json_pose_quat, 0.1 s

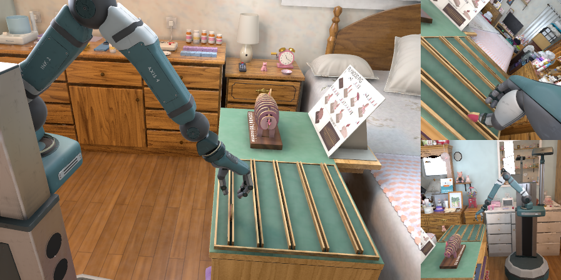R 153 -542 109, 0 1 -100, 14 -99 -1, 25, tips 15 27 125, 21 67 126, 4 67 125. Base. Camera -626 -603 706, 86 15 -49, 19 -98 3
{"arm": {"position": [0.153, -0.542, 0.109], "rotation": [0.005, -0.997, -0.072, 0.001], "gripper": 0.025, "thumb": [0.015, 0.027, 0.125], "index": [0.021, 0.067, 0.126], "middle": [0.004, 0.067, 0.125]}, "base": [0.000, 0.000, 0.000]}

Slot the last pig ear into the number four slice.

{"arm": {"position": [0.152, -0.541, 0.084], "rotation": [0.004, -0.997, -0.073, -0.001]}}
